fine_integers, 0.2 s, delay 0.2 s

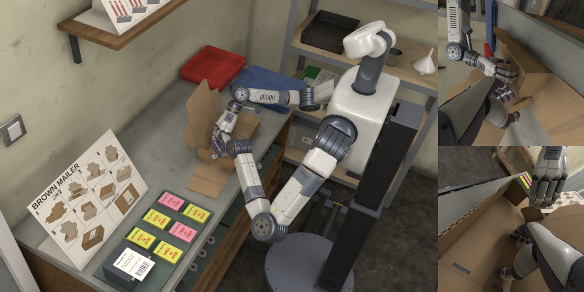R 550 -26 17, 18 4 -98, -11 99 2, 71, tips 13 3 124, 20 88 125, 4 91 125, -13 93 121, -27 91 108. L 515 133 85, 69 17 -70, -14 99 10, 32, tips 15 -23 124, 21 -70 125, 4 -70 125, -12 -70 121, -27 -72 109. Base. Camera -47 1266 1346, 31 -65 -69, -88 -48 5
54976,-2604,1720,-1647,29537,408,7140,1317,341,12394,2008,8835,12498,401,9127,12544,-1251,9257,12136,-2686,9144,10836,51483,13298,8543,-1190,23523,1810,3187,1473,-2340,12430,2104,-7032,12500,380,-7023,12497,-1227,-7026,12119,-2711,-7237,10927,0,0,0

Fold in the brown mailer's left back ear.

54999,-3032,-376,-1587,29678,-19,7334,1515,252,12419,2102,9115,12606,402,9147,12545,-1243,9230,12132,-2731,9282,10731,53287,13062,3671,-161,21954,2979,1537,1603,-3941,12115,2102,-6272,12401,381,-6590,12399,-1227,-6713,12119,-2711,-6927,10928,3,-14,-6
